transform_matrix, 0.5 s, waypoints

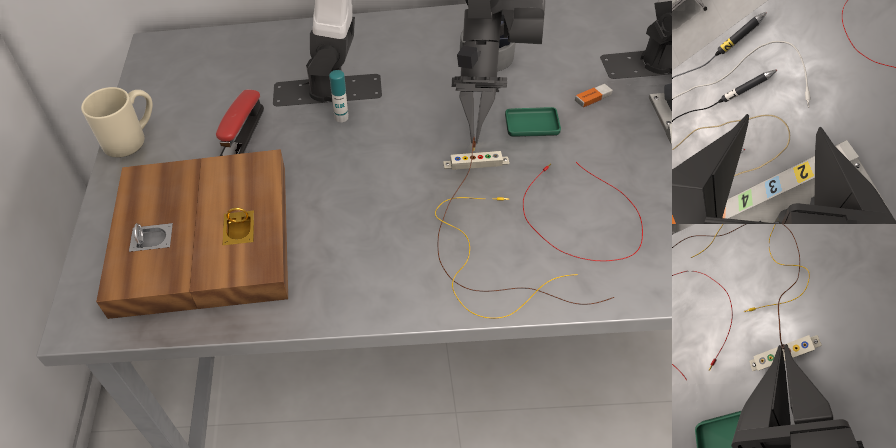R 268 -65 55, 63 -11 -77, -19 -98 -2, 3. L 325 314 112, 55 -11 -83, -60 -74 -30, 75. Camera 1029 -227 784, -64 -6 -77, 2 100 -9
right matrix: 0.751 -0.188 0.633 0.268 -0.154 -0.982 -0.108 -0.065 0.642 -0.016 -0.766 0.055; gripper: 0.003
left matrix: 0.580 -0.603 0.548 0.325 -0.665 -0.739 -0.108 0.314 0.470 -0.302 -0.830 0.112; gripper: 0.075

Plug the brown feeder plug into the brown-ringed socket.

right matrix: 0.739 -0.186 0.647 0.266 -0.145 -0.983 -0.116 -0.064 0.657 -0.008 -0.753 0.042; gripper: 0.000
